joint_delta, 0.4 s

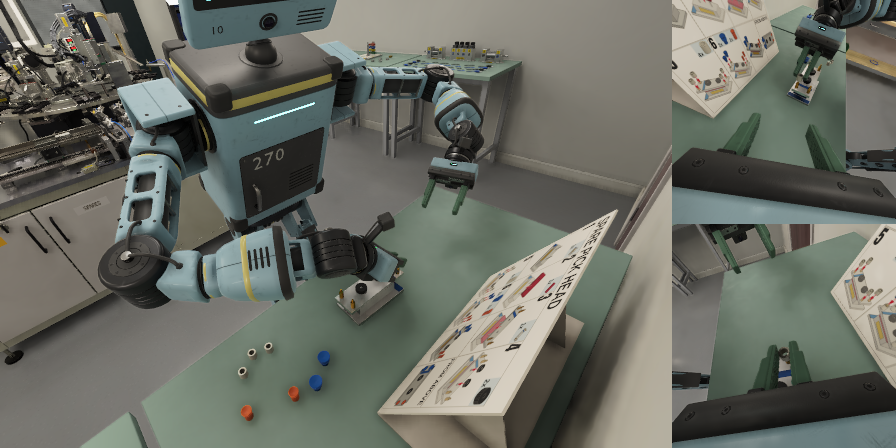R joints 88 33 -80 96 -76 45 -43, 493 10 941, 0 80 -60, 100 0 0, 15. L joints 89 71 -85 114 -52 33 -62, 465 201 974, 26 -83 -50, -95 -30 0, 64. Torso joints 455. Base. Camera 815 -381 1424, -64 48 -60, 64 76 -9

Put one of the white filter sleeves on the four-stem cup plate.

R483496498488497493483496 B500500500
